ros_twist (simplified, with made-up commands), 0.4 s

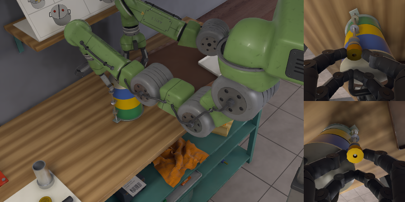R 600 -63 188, -6 5 -100, -64 -77 0, 19, tips 18 -16 146, 18 19 147, -18 5 146, -18 -5 145. L 616 55 195, -17 -30 -94, 87 -49 0, 17, tips 18 16 146, 18 -17 146, -18 -5 145, -18 4 145. Base. Camera -103 784 997, 45 -59 -67, -83 -56 -6

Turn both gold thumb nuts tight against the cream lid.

right_twist: {linear: {x: 0.003, y: 0.003, z: 0.000}, angular: {x: 0.00, y: 0.00, z: -0.24}}
right_gripper: {position: 0.003}
right_thumb: {thumb_x: 0.000, thumb_y: -0.003, thumb_z: 0.003}
right_index: {index_x: 0.000, index_y: 0.007, index_z: 0.002}
right_middle: {middle_x: 0.000, middle_y: 0.005, middle_z: 0.005}
right_ring: {ring_x: 0.000, ring_y: -0.005, ring_z: 0.003}
left_twist: {linear: {x: 0.000, y: 0.000, z: 0.000}, angular: {x: 0.00, y: 0.00, z: 0.00}}
left_gripper: {position: 0.003}
left_thumb: {thumb_x: 0.000, thumb_y: 0.000, thumb_z: 0.000}
left_index: {index_x: 0.000, index_y: 0.000, index_z: 0.000}
left_middle: {middle_x: 0.000, middle_y: 0.000, middle_z: 0.000}
left_ring: {ring_x: 0.000, ring_y: 0.000, ring_z: 0.000}
cmd_vel: {linear: {x: 0.000, y: 0.000}, angular: {z: 0.000}}
